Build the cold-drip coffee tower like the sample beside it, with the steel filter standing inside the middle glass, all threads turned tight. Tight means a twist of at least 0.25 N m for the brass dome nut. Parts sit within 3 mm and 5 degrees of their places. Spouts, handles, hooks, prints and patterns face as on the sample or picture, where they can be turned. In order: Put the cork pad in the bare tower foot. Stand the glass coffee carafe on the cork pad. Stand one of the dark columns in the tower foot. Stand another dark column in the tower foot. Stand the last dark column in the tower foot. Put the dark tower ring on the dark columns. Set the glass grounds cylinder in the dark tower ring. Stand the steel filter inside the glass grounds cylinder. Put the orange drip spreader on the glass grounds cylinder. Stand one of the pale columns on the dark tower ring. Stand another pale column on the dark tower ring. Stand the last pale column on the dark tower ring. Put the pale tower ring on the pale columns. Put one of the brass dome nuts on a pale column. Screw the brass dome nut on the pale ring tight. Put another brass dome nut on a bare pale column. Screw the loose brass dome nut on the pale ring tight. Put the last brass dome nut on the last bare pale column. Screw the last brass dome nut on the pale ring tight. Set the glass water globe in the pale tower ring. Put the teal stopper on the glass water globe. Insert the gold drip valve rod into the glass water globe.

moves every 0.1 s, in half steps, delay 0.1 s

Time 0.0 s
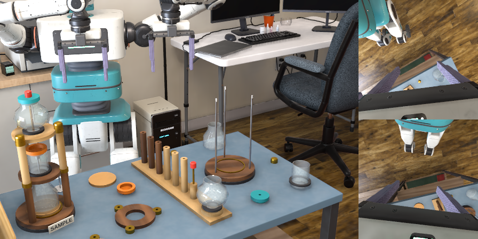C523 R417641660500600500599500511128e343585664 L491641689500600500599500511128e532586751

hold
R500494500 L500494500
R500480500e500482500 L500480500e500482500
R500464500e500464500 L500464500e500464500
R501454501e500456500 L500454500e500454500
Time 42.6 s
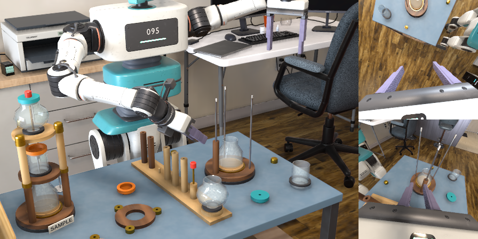C523 R510663591551564556574500433037e415618595 L589621671500600500414500551100e590586740

R396488551500464500500
R396494554500464500500
R401500553501464501500
R408506549501466501500
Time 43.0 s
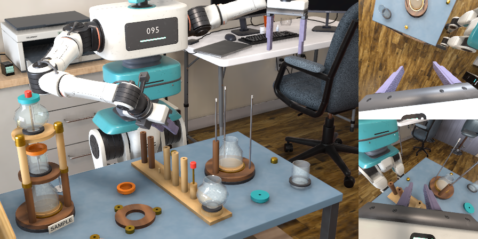C523 R488661602536565567589499454037e401616595 L589621671500600500414500551100e590585740

R432516536501474501500
R464522521501486501500
R487520510500494500500
R497510503500498500500
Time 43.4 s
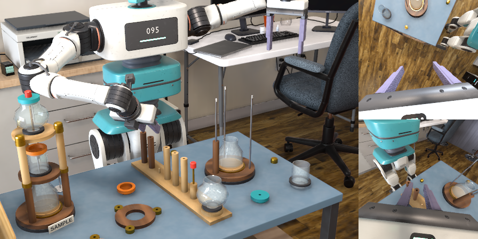C523 R475664608525565572595500468037e394617597 L589621671500600500414500551100e590585740

hold
R500500500
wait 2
R500510500
R499522499503500500500
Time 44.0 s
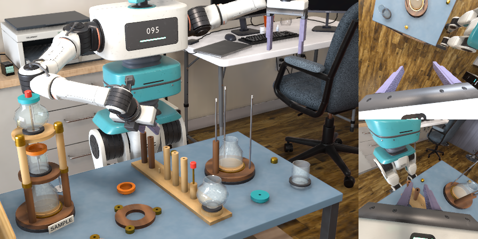C523 R475665608524565572595500468037e393618597 L589621671500600500414500551100e590585740

R499534499
R500540500
R500534500
R500522500
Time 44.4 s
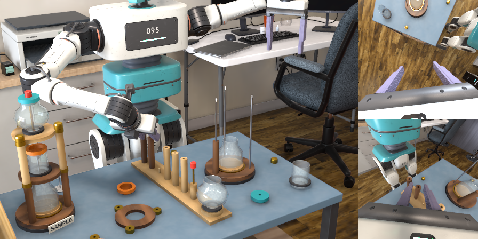C523 R475672608524564573595500468037e394621597 L589621671500600500414500551100e590585740

R500512500
hold
hold
R500500500500500500473
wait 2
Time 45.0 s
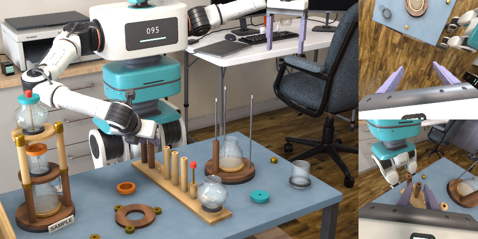C523 R475675608524564573595500468037e395622597 L589621671500600500414500551100e590585740

hold
hold
hold
R500498500
R500486500
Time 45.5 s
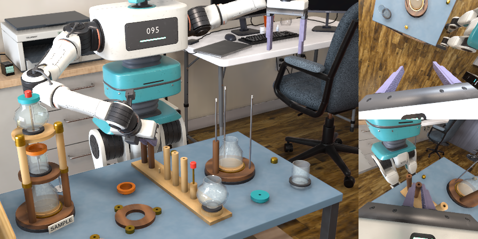C523 R475675608524564573595500468019e395622597 L589621671500600500414500551100e590585740

R501472499e497482497
R503454500
R508438503500502500500
R523420506500512500500
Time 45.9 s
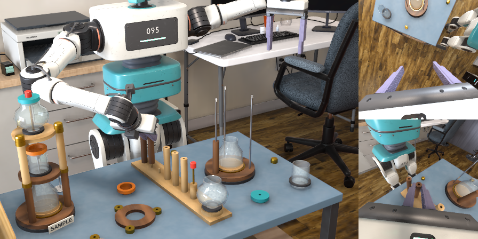C523 R475669608524564573595500468019e394619597 L589621671500600500414500551100e590585740

R541408507500520500500
R555406510500526500500
R565410512501532499500
R571418512501534499500e499464499
